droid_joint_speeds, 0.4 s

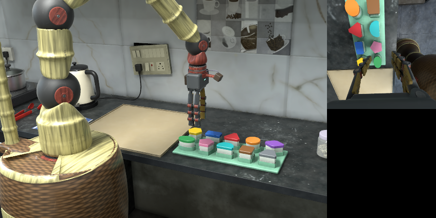R joints 30 4 37 98 0 40 -124, 465 -248 165, 1 0 -100, -100 -7 -1, 67. Torso joints 258. Camera -730 -866 709, 79 51 -35, 53 -85 -5

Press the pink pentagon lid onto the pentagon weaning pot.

[0.00, -0.17, -0.02, 0.14, 0.00, 0.06, 0.01, 0.49, 0.000]
